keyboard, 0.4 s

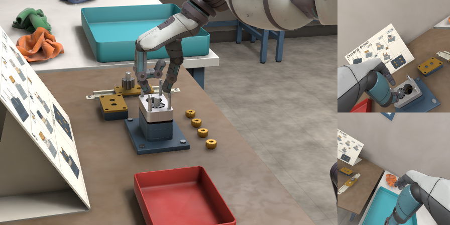R 57 140 1795, 0 100 0, -99 0 -13, 119, tips 21 -14 152, 30 130 154, 6 130 155. L -22 450 1171, -3 100 -1, 97 3 25, 11, tips 21 -36 153, 23 -80 155, 9 -54 93. Camera 585, 0 40 92, 100 -1 0

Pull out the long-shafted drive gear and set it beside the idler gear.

L> a1 f23 x10 thumb 0 -6 0 index 1 9 0
